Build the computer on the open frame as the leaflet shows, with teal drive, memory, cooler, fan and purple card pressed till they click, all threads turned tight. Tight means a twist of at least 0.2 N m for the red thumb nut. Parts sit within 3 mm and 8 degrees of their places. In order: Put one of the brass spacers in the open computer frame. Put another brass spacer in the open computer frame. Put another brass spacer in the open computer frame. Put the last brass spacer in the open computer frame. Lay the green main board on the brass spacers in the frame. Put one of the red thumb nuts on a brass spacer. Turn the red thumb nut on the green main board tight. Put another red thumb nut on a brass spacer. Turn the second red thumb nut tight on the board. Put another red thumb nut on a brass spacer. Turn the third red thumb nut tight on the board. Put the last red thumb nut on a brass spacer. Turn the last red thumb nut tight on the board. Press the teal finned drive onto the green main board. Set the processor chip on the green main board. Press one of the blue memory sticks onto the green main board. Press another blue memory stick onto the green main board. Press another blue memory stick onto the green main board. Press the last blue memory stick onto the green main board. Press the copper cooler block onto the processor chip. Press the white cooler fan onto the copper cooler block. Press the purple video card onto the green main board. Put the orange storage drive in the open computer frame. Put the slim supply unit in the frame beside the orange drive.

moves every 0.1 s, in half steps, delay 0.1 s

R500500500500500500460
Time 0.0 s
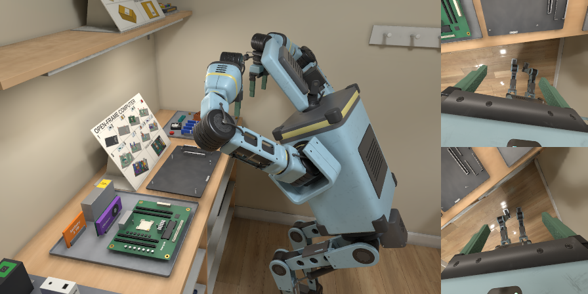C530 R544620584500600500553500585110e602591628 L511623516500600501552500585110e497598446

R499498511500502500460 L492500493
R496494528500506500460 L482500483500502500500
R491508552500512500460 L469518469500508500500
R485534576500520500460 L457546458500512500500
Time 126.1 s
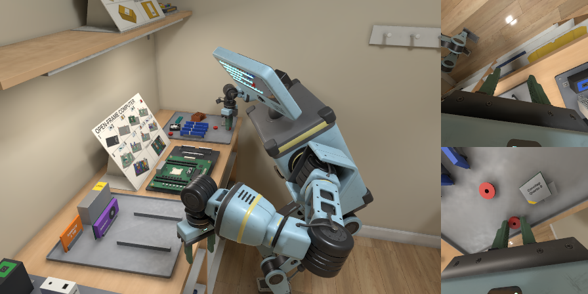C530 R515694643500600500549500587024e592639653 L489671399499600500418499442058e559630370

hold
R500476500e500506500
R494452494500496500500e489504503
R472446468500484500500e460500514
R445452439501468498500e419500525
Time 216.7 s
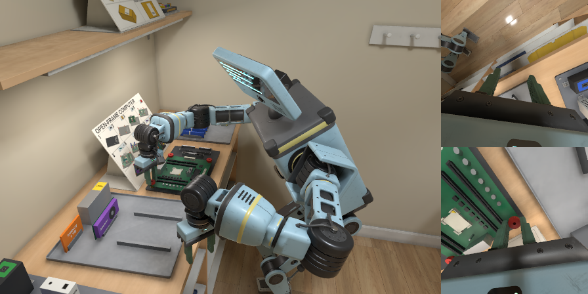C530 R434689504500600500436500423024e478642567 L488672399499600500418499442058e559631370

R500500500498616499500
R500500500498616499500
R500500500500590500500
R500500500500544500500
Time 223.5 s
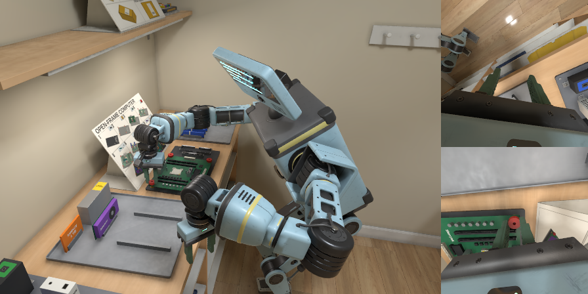C530 R434690504500600500400500507023e479643567 L489672399499600500418499442058e559630370

hold
R500500500500500500511
hold
hold
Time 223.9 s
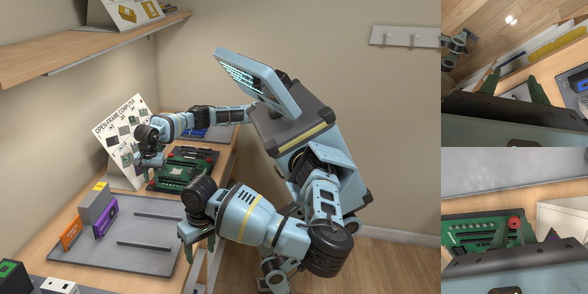C530 R434690504500600500400500507034e479643567 L489672399499600500418499442058e559630370

hold
R500500500500488500500
R500500500500448500500
R500500500500410500500
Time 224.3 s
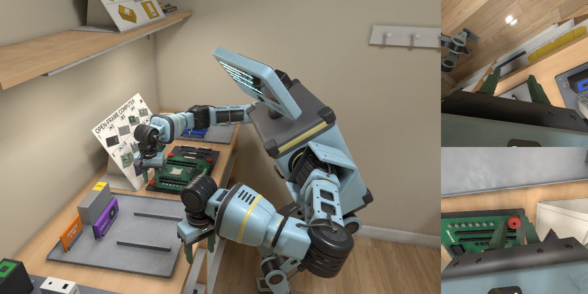C530 R434690504500600500400500499034e479643567 L489672399499600500418499442058e559630370

R500500500500392500500
R500500500500388500500
R500500500500388500500
R500500500500388500500
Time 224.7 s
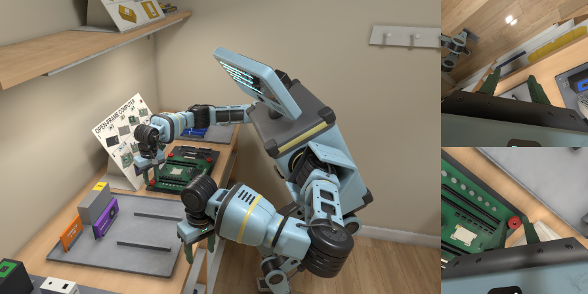C530 R434690504500600500431500428034e479642567 L489672399499600500418499442058e559630370

R500500500500388500500
R500500500500388500500
R500500500500388500500
R500500500500386500500
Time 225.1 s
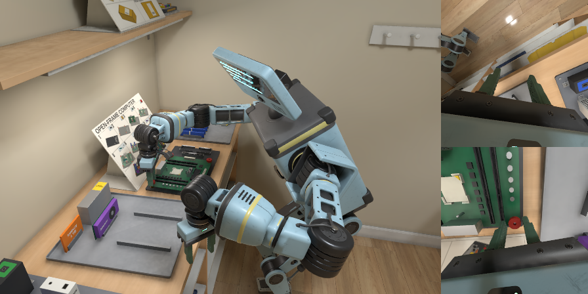C530 R434690504500600500506500400034e478641567 L489672399499600500418499442058e559630370

R500500500500388500500
R500500500500388500500
R500500500500388500500
R500500500500388500500
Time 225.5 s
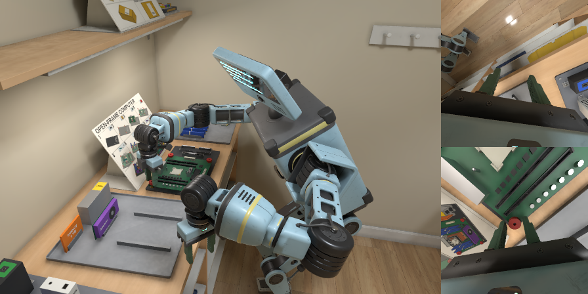C530 R434690504500600500578500438034e478641568 L489672399499600500418499442058e559630370

R500500500500388500500
R500500500500388500500
R500500500500388500500
R500500500500386500500
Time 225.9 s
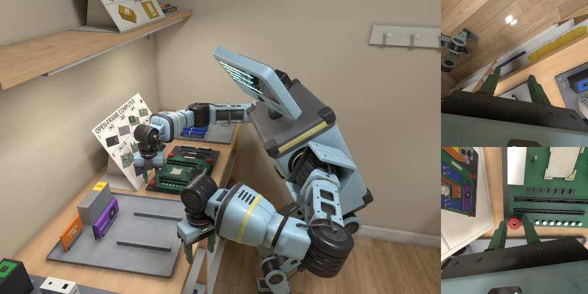C530 R434690504500600500597500526034e478640568 L489672399499600500418499442058e559630370

R500500500500386500500
R500500500500388500500
R500500500500388500500
R500500500500388500500
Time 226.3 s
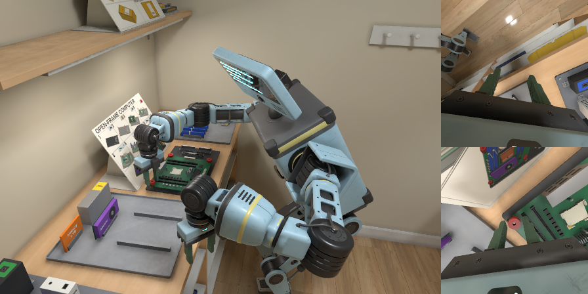C530 R434690504500600500554500584034e478640568 L489672399499600500418499442058e559630370

R500500500500388500500
R500500500500388500500
R500500500500388500500
R500500500502398501466
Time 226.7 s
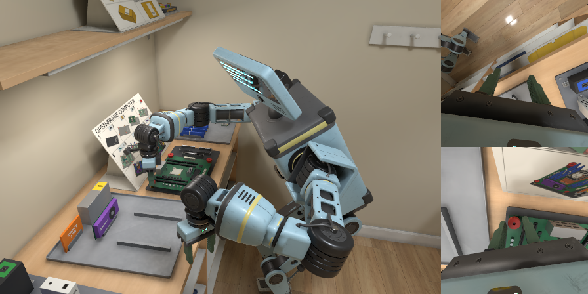C530 R434690504500600500475500597034e478639568 L489672399499600500418499442058e559630370

R500500500502438501500
R500500500500478500500
hold
R500500500500512500500
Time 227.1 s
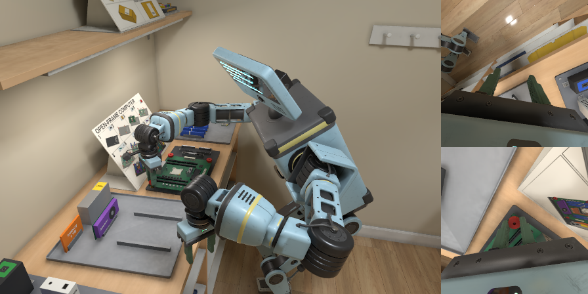C530 R434690504500600500440500580023e478639568 L489672399499600500418499442058e559630370

R500500500500552500500
R500500500500594500500
R499500502500612500500
R499500502500614500500
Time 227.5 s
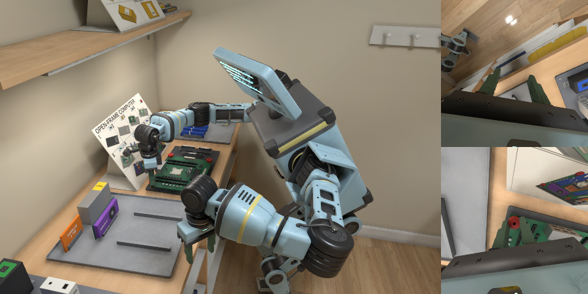C530 R434690504500600501483499599023e478639568 L489672399499600500418499442058e559630370

R499500502498614499500
R499500502498616499500
R499500502500616500500
R499500502500616500500
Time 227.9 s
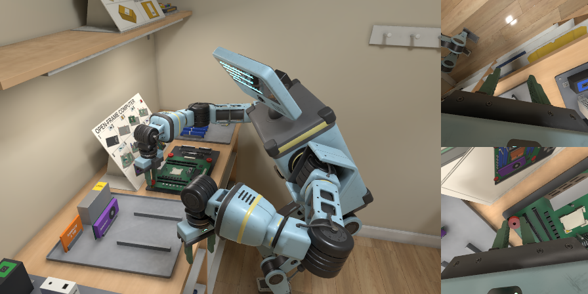C530 R434690504500600500563500578023e478640567 L489672399499600500418499442058e559630370

R499500502500616500500
R499500502500614500500
R501500503500614500500
R501500503500614500500
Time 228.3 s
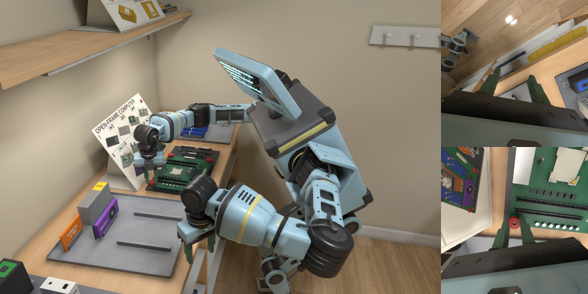C530 R434690504500600500600500494023e478641567 L489672399499600500418499442058e559630370

R501500503500616500500
R501500503500616500500
R501500503500616500500
R502500501500616500500
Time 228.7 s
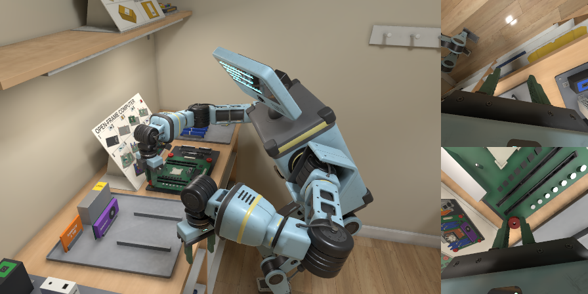C530 R434690504500600500569500427023e478641568 L489672399499600500418499442058e559630370

R502500501500614500500
R502500501500614500500
R502500501500614500500
R502500501500616500500
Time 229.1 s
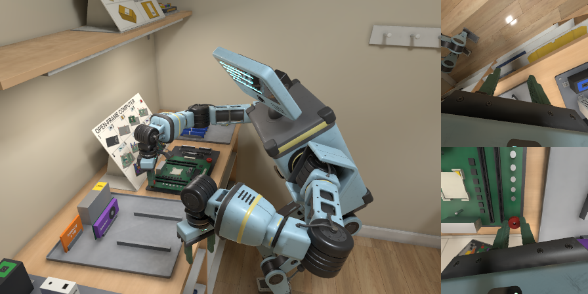C530 R434690504500600500491500400023e478642568 L488672399499600500418499442058e559630370

R502500501500616500500e501496503
R500500500501616498500
R499500502499610497500
R499500502500572500500
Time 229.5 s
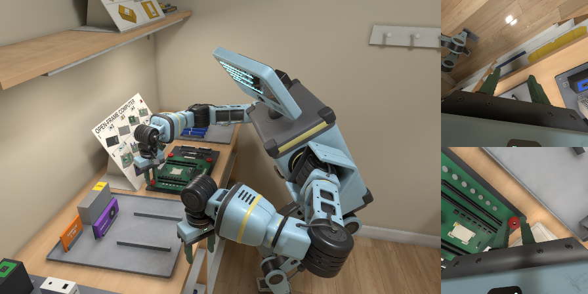C530 R434690504500600500421500439024e478642567 L489672399499600500418499442058e559630370

R500500500500530500500
hold
R500500500500504500500
R500500500500504500510
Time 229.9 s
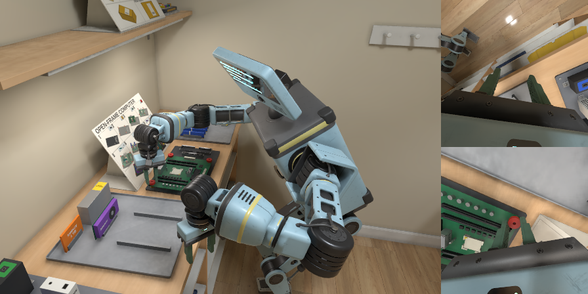C530 R434690504500600500410500457024e479642567 L489672399499600500418499442058e559630370

hold
hold
R500500500500500500500
R500496500
R500476500
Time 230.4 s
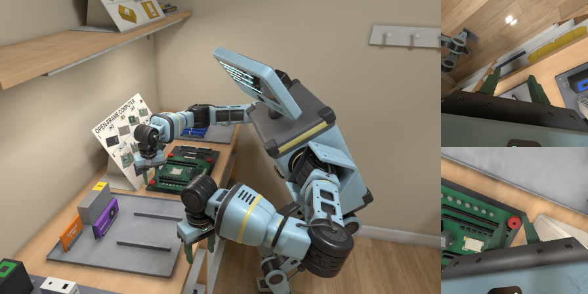C530 R434690504500600500409500458034e478642567 L489672399499600500418499442058e559630370

R503452504
R507436525500496500500
R513436554500494500500
R518458586500490500500
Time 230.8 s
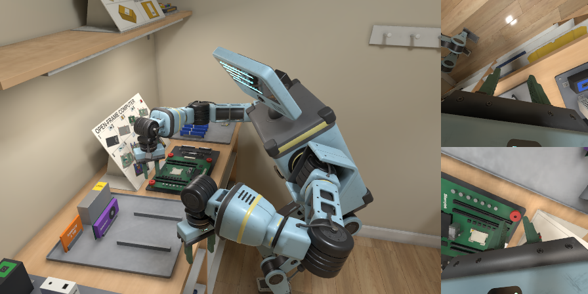C530 R435681506500600500410500457034e478638569 L489672399499600500418499442058e559630370

R523482610500486500500e507492619
R525498622501484498500e516490626
R525502622501482498540e524496619
R525502622500480500540e532506614
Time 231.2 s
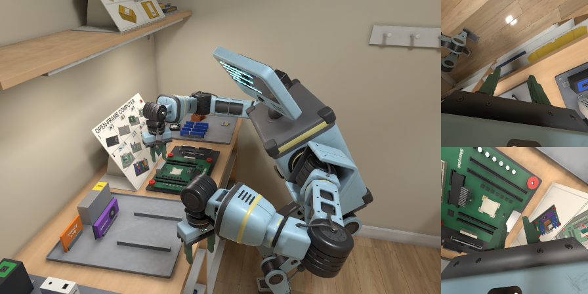C530 R439675528500600500414500449034e480635592 L489672399499600500418499442058e559630370

R523504621500480500540e539508607
R521502622501480498540e545504599
R519502621501478498529
R515504623501476498500
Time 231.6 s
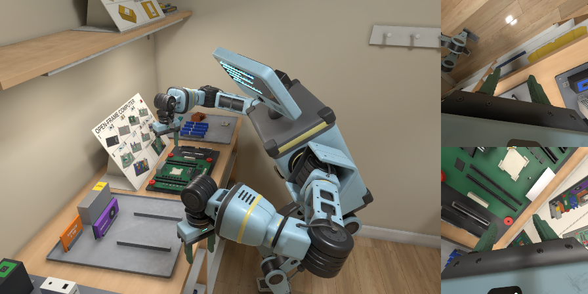C530 R445676557499600500424500435089e492636621 L489671399499600500418499442058e559630370

R514502622501476498500
R512502621500476500500
R509502622500476500500
R505502622500476500500
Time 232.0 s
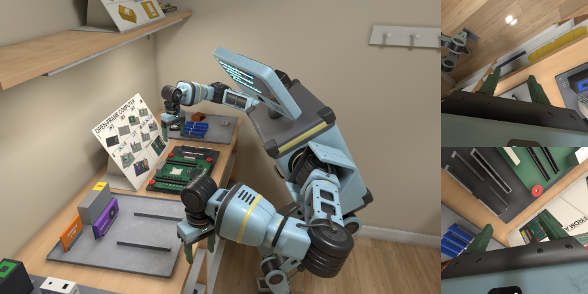C530 R448676581500600500435500424096e502638634 L489672399499600500418499442058e559630370

R503500621501476498500
R500502622501476498500
R496502622500476500500e548494534
R491502621500478500500
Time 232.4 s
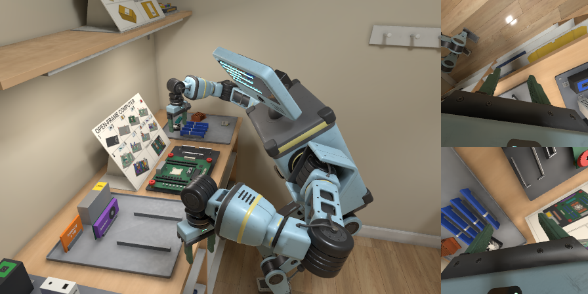C530 R449677610501600500452500412096e517638646 L489672399499600500418499442058e559631370

R487500621502478501500
R484502622502478501500
R482502621500480500500
R481502623500482500500
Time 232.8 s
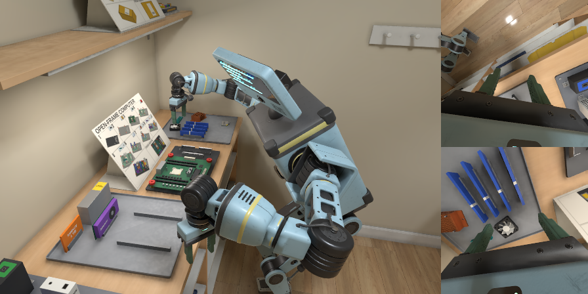C530 R446677633501600500465500406096e521638648 L489672399499600500418499442058e559631370

R481502620502484501500
R482508614502486501500
R482518605502488501500e466488479
R485540576502492501500e472494480
